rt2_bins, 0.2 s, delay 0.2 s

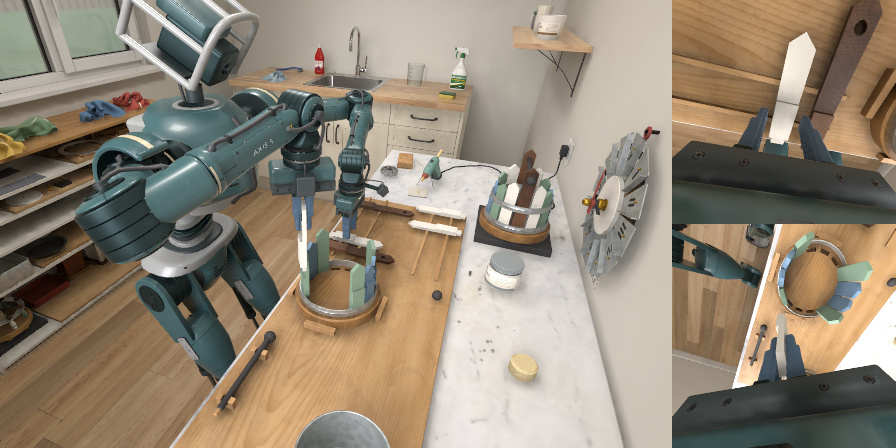R 363 -154 1126, -1 0 -100, 83 56 -1, 7. L 351 166 918, 0 0 -100, 0 -100 0, 43. Base. Camera 637 -705 1501, -30 80 -53, 93 36 2

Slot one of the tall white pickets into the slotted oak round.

0 132 137 107 128 128 155 255 128 128 128 128 128 128 155 128 128 128
